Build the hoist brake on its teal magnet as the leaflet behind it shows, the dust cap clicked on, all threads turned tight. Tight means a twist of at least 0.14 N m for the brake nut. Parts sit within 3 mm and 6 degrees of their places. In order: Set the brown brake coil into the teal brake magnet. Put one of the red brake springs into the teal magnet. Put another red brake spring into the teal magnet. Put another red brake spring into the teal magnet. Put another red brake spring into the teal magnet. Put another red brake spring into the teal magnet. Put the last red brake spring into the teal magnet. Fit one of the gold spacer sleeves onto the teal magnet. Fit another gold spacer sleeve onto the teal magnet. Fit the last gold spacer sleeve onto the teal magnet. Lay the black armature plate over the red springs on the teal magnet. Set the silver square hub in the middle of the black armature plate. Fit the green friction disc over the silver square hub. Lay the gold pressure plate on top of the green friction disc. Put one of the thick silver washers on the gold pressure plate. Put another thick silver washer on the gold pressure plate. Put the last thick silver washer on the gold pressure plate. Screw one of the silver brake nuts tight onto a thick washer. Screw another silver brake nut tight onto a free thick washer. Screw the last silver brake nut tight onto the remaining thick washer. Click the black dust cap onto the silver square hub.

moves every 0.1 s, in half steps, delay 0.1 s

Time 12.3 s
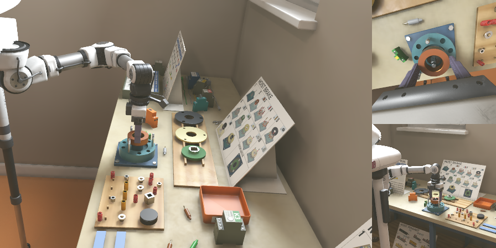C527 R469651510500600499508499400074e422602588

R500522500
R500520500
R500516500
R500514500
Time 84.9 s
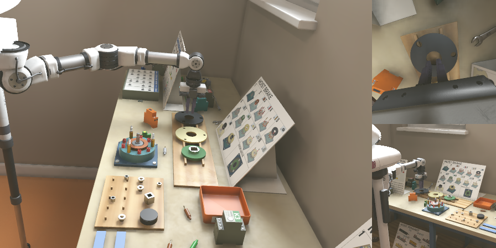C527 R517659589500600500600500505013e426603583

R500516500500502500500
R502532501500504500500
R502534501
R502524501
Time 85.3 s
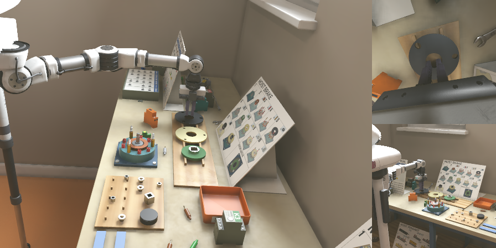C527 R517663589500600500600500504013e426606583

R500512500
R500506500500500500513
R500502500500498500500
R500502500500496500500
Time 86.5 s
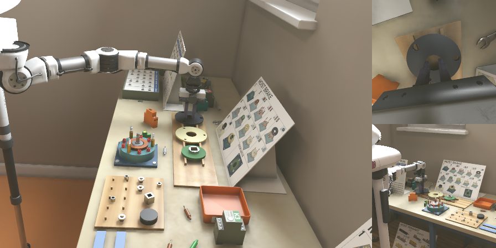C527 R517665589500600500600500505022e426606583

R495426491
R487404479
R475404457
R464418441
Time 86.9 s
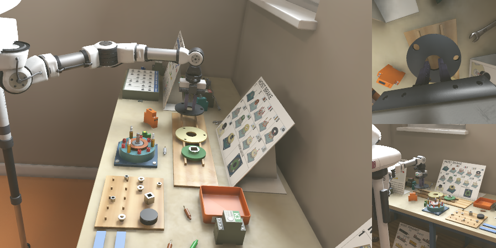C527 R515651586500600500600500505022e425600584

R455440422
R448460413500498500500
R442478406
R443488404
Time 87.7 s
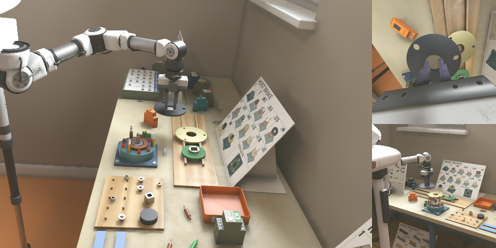C527 R493640550501600500600499506022e414590593

R443496402
R442496402
R442496402499498502500
R443496402
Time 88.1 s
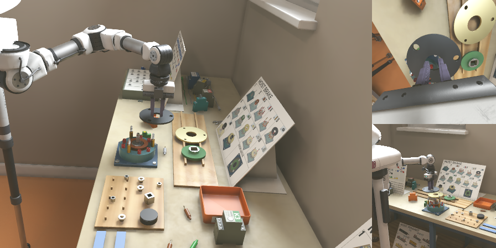C527 R480640528500600500600500507022e414587591

R444500405
R448506413
R464516441
R482522471
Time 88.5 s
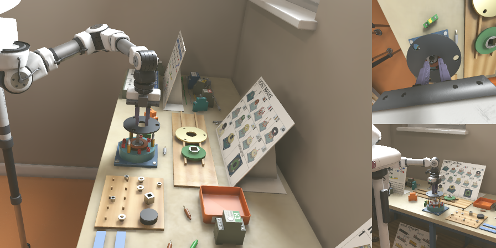C527 R470642511500600500600500507022e419585586

R495518491
hold
hold
hold
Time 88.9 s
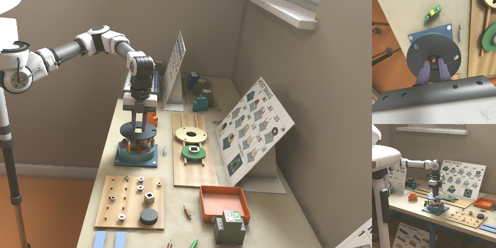C527 R469644510500600500600500507022e419586586

R500508500501502498500
R498520499501504498500
R498528499
R500526500
R500520500
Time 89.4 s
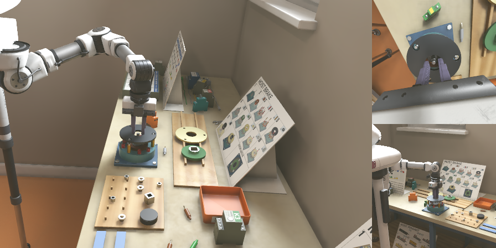C527 R469649510500600500600500506022e420589587

R498514499
R498518499
R500522500
R500516500
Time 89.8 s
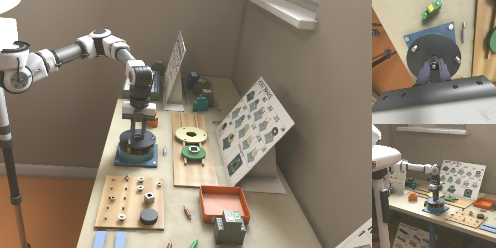C527 R469653510501600500600499506022e420590587

hold
hold
hold
R500496500500500500490
R499496502500500500490
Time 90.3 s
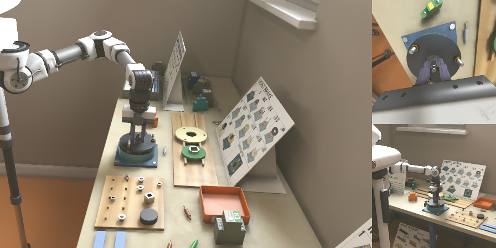C527 R469656510500600500600500506022e420591587

R499496502500500500490
hold
hold
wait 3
R500478500500500500503
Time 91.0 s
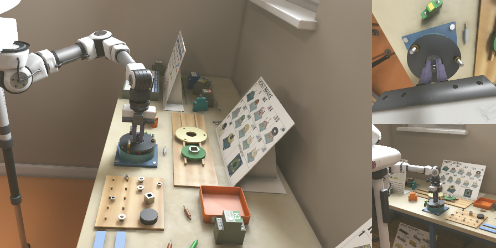C527 R469656510500600500600500506012e420591587

R502456496
R504432484500494500500
R509424467500488500500
R519442434500482500500
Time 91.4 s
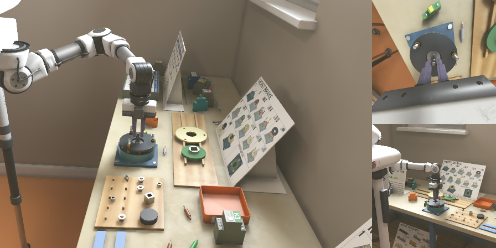C527 R469645508500600500600500508015e421585584

R526474407500480500519
R531496391500478500500
R531500389500476500500
R531500389500476500500
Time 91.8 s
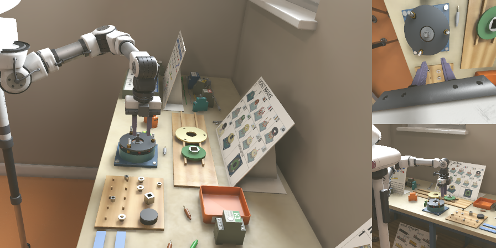C527 R474640492500600500598500521034e429583571

R531500389500478500500
R531502389498478499500
R531508389499478497500
R529524395501478498500
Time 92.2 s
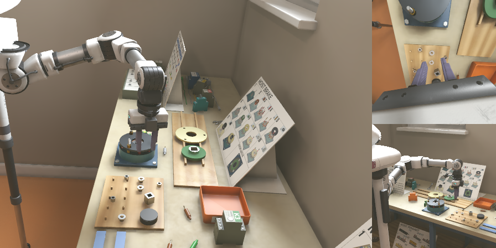C527 R481640467499600500592501539034e440583544

R528542403500478500500
R523568425498478499500
R517584449499480497500
R508578475499486497500
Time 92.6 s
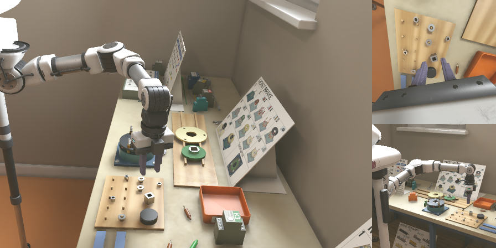C527 R486650448499600500585500552034e444591528

R504554491498492499500
R500528500498496499500
hold
hold
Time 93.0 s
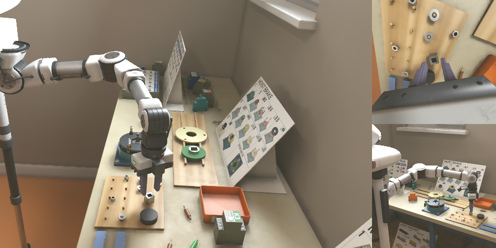C527 R486660446500600499582500557034e445594527

hold
R502514501
R502528501
R500532500502500501500
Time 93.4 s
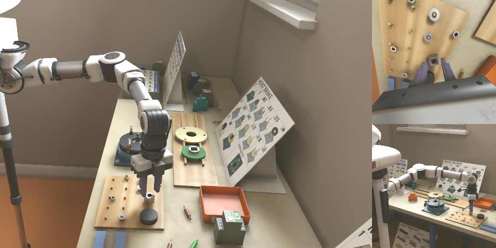C527 R487663446500600500582500557034e445596527

R500524500
R500512500
R500504500
hold
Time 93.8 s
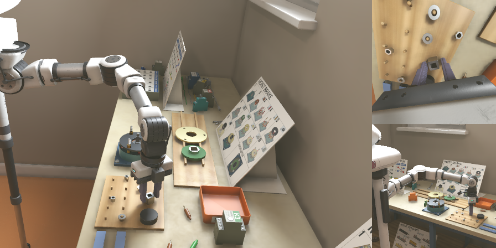C527 R486666446500600500582500557034e445597526

R500500500500500500486
hold
hold
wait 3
R500492500500500500496
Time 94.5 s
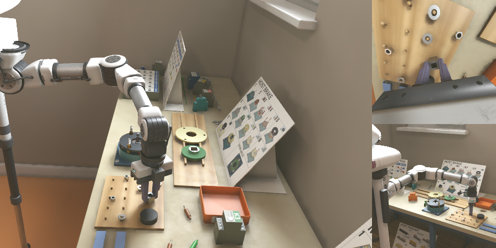C527 R486666446500600500582500557023e445597526

R500476500
R498448504500504500500
R496420509500510500500
R492406525500516500500
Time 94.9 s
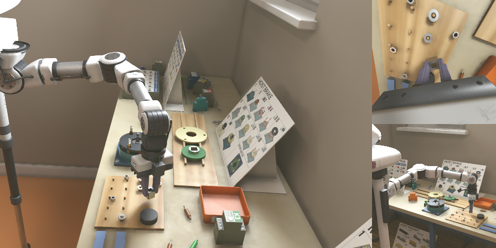C527 R486657447500600500584500555023e444592527

R488406545500520500500
R482422568500522500500
R476442588499522502500
R472464599499520502500
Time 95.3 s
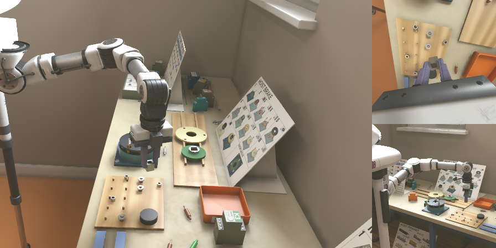C527 R483640460501600500591500542023e441583541

R471480605502520501500
R470492607502522501500
R469498609501522503500
R469502611499520502500
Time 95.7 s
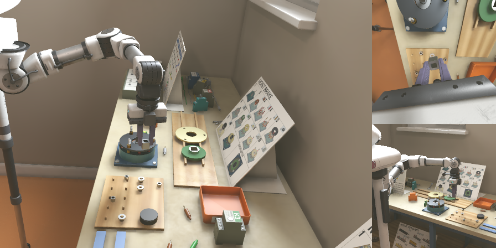C527 R477637482500600500596500527023e434581562

R469502609500520500500
R468504606500520500500
R470506602501520503500
R476514583501518503500
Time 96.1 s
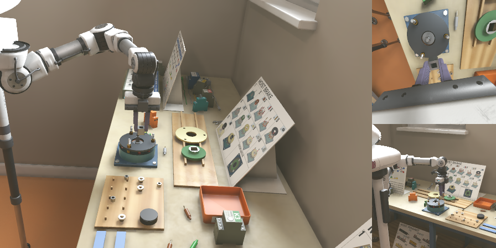C527 R471638501501600499599499515023e425582577

R487524551502512501500
R495526522500506500500
R500516506
hold
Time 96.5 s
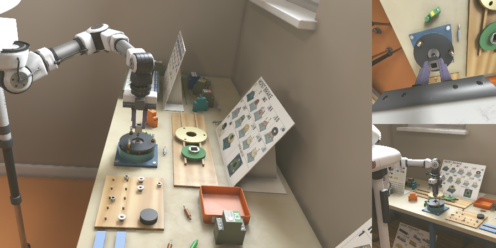C527 R469642511500600500600500508023e419585586

hold
R499508497
R499518497502502501500
R498522499
R500518500
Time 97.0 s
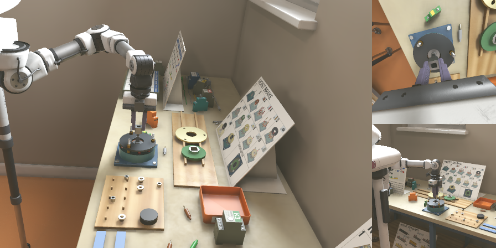C527 R469645510500600500600500507023e419586586

R500514500
R500514500
R500518500
R500524500
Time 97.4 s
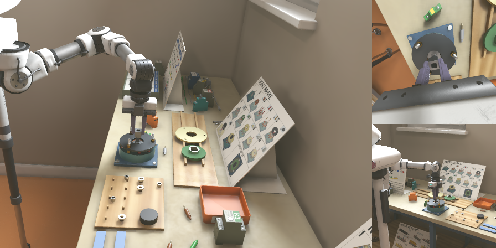C527 R469648510500600500600500507023e420588586

R500526500
R500524500
R500514500
hold
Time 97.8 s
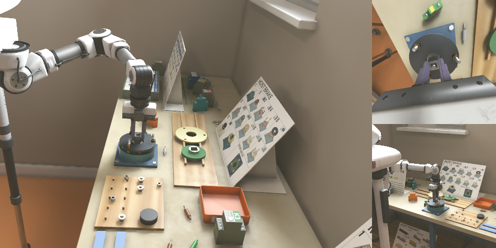C527 R469653510500600500600500507023e420590586

hold
R500502500500500500510
R500502500500500500506
hold
hold
